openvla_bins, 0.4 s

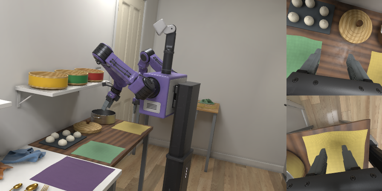R -49 143 2242, -11 98 18, 95 16 -27, 40. L -247 77 1783, -50 81 30, 28 -17 94, 67. Base. Camera 1457, 11 -98 -18

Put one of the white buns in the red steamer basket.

128 128 128 128 128 128 107 81 176 127 128 127 138 189 128 128 128
